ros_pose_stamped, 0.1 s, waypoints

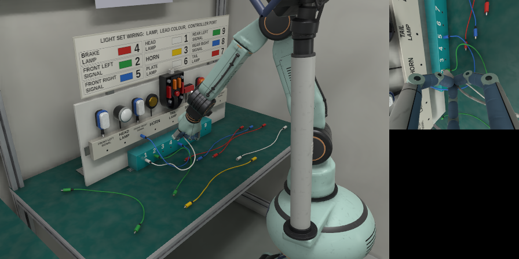R 448 46 168, 53 -26 -81, -60 55 -57, 3, tips 0 -9 129, 9 2 132, -10 3 132. Base. Camera -292 937 774, 54 -71 -44, -79 -62 2
pose: {position: {x: 0.4483, y: 0.0457, z: 0.1684}, orientation: {x: -0.406, y: 0.859, z: -0.242, w: 0.194}}
gripper: {position: 0.0032}
thumb: {thumb_x: 0.0000, thumb_y: -0.0093, thumb_z: 0.1292}
index: {index_x: 0.0088, index_y: 0.0025, index_z: 0.1321}
middle: {middle_x: -0.0099, middle_y: 0.0031, middle_z: 0.1318}
base: {forward: 0.0000, left: 0.0000, turn_left: 0.000}

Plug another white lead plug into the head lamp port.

pose: {position: {x: 0.4990, y: 0.1108, z: 0.1784}, orientation: {x: -0.540, y: 0.774, z: -0.242, w: 0.225}}
gripper: {position: 0.0000}
thumb: {thumb_x: 0.0000, thumb_y: -0.0073, thumb_z: 0.1290}
index: {index_x: -0.0008, index_y: -0.0006, index_z: 0.1263}
middle: {middle_x: -0.0008, middle_y: 0.0004, middle_z: 0.1259}
base: {forward: -0.0002, left: 0.0004, turn_left: 0.001}
